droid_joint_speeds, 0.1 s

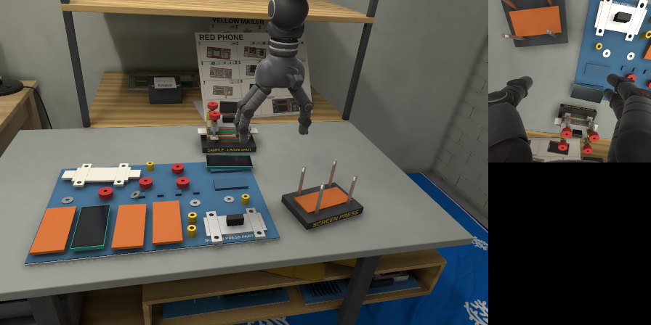R joints 118 40 -120 112 -72 15 89, 713 -228 160, -1 0 -100, 32 95 0, 135, tips 0 -80 177, 15 78 178, -15 78 178. Torso joints 638. Base. Camera 170 296 522, 66 -54 -52, -60 -80 7

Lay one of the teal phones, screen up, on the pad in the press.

[-0.27, -0.29, -0.04, -0.56, 0.11, 0.03, 0.11, 0.12, 0.000, 0.000, 0.000, 0.000, 0.000, 0.000, 0.000, 0.000, 0.000, 0.005, 0.000, 0.000, 0.00]
